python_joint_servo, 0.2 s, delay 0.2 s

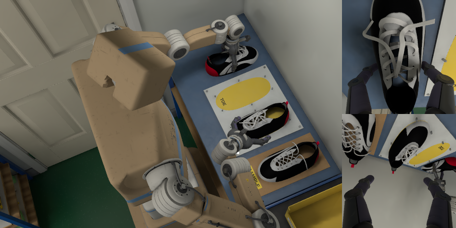R joints 52 36 -92 127 -9 -68 -8, 387 -73 194, 67 38 -64, -49 87 0, 115, tips 0 -66 146, 0 65 147. L joints 42 4 4 38 -1 -86 83, 474 331 29, -11 0 -99, -3 -100 0, 94, tips 0 57 146, 0 -54 147. Torso joints 619. Base. Camera 51 -580 1660, 5 43 -90, 92 -37 -12
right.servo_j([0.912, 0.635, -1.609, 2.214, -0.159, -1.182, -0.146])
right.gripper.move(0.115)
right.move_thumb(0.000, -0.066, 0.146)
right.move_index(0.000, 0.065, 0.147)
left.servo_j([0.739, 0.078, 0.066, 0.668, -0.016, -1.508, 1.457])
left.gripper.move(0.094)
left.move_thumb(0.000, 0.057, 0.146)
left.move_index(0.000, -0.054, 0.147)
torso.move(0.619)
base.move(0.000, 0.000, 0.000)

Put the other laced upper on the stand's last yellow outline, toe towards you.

right.servo_j([0.912, 0.635, -1.609, 2.215, -0.157, -1.183, -0.147])
right.move_index(0.000, 0.066, 0.146)
left.servo_j([0.671, 0.070, 0.057, 0.924, -0.091, -1.692, 1.357])
left.gripper.move(0.079)
left.move_thumb(0.000, 0.041, 0.147)
left.move_index(0.000, -0.032, 0.146)
